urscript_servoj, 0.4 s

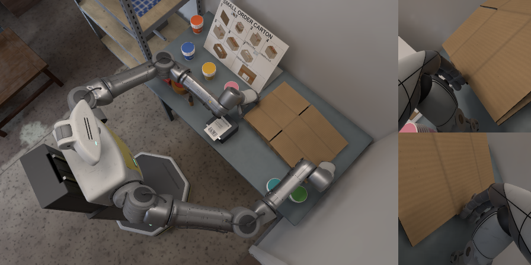R joints 53 53 -45 58 64 -54 -24, 798 -539 30, 3 -36 -93, 87 46 -15, 59, tips 13 13 134, 26 89 135, 7 88 135, -11 89 131. L joints 73 21 -75 85 38 -77 81, 724 -68 65, 0 2 -100, -100 5 0, 64, tips 12 -13 134, 19 -96 135, 6 -90 135, -11 -89 131. Torso joints 651. Base. Camera 284 -457 1374, 12 30 -95, 83 -55 -7
servoj([0.9291, 0.9285, -0.7859, 1.0051, 1.1231, -0.9502, -0.4209]) # right
rq_move(110) # right
set_thumb([0.013, 0.013, 0.134]) # right
set_index([0.026, 0.089, 0.135]) # right
set_middle([0.007, 0.088, 0.135]) # right
set_ring([-0.011, 0.089, 0.131]) # right
servoj([1.2726, 0.3582, -1.3121, 1.4820, 0.6650, -1.3517, 1.4059]) # left
rq_move(99) # left
set_thumb([0.012, -0.013, 0.134]) # left
set_index([0.019, -0.096, 0.135]) # left
set_middle([0.006, -0.090, 0.135]) # left
set_ring([-0.011, -0.089, 0.131]) # left
set_torso([0.651])
set_base([0.000, 0.000, 0.0000])

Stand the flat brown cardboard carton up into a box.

servoj([0.9250, 0.9104, -0.7607, 0.9990, 1.2047, -0.9521, -0.4773]) # right
rq_move(84) # right
set_thumb([0.012, 0.013, 0.134]) # right
set_index([0.044, 0.111, 0.131]) # right
set_middle([0.007, 0.089, 0.135]) # right
servoj([1.3393, 0.4164, -1.2702, 1.6042, 0.6717, -1.4113, 1.3957]) # left
set_thumb([0.013, -0.013, 0.134]) # left
set_index([0.040, -0.096, 0.135]) # left
set_middle([0.007, -0.089, 0.135]) # left
set_ring([-0.011, -0.090, 0.131]) # left
set_torso([0.653])
set_base([0.000, 0.000, 0.0001])
